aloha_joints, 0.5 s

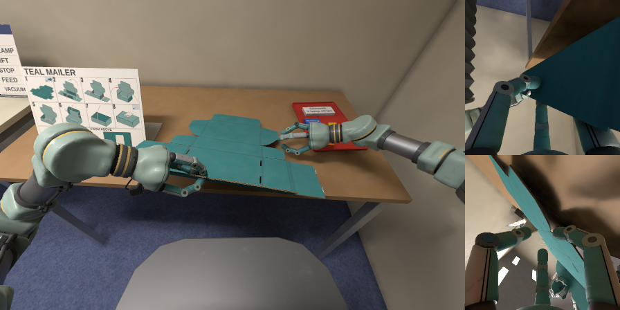R joints 72 52 -88 78 -42 48 -21, 609 -189 878, 32 85 -42, -95 25 -21, 37, tips 0 -28 145, 22 13 145, -22 13 145. L joints 43 45 -30 142 -126 89 96, 376 72 977, 24 -76 -60, 77 53 -35, 0, tips 0 5 145, 10 -5 144, -4 -4 146. Torso joints 306. Base. Head -1 47. Camera 105 -1 1341, 68 -1 -73, -1 -100 0
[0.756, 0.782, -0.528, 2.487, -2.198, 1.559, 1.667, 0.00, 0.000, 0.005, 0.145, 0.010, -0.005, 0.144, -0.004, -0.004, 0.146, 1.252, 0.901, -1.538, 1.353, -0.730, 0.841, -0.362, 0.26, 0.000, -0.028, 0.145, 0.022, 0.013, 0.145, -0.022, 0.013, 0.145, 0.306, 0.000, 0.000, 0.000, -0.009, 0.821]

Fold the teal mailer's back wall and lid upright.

[0.757, 0.782, -0.528, 2.486, -2.198, 1.560, 1.667, 0.24, 0.000, -0.021, 0.127, -0.019, 0.011, 0.119, 0.028, 0.016, 0.114, 1.173, 0.789, -1.496, 1.323, -0.715, 0.818, -0.429, 0.19, 0.000, -0.021, 0.146, 0.017, 0.010, 0.145, -0.017, 0.010, 0.145, 0.306, 0.000, 0.000, 0.000, -0.009, 0.821]
